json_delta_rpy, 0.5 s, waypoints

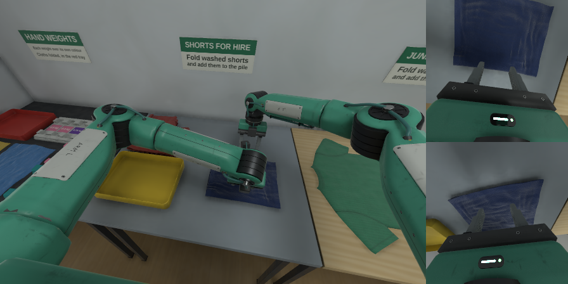R 700 -62 908, -19 2 -98, -5 -100 -1, 60. L 505 -43 909, 36 -1 -93, -5 -100 -1, 58. Base. Head 9 43. Camera 139 12 1453, 72 11 -69, 15 -99 0

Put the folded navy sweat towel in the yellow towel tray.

{"right": {"position": {"x": 4.1, "y": 10.7, "z": -1.4}, "rotation": {"roll": -0.1, "pitch": 0.8, "yaw": 3.0}}, "left": {"position": {"x": 2.4, "y": -4.9, "z": -2.4}, "rotation": {"roll": -0.7, "pitch": 0.4, "yaw": 3.2}}, "base": {"forward": 0.1, "left": 0.1, "turn_left": 0.0}}
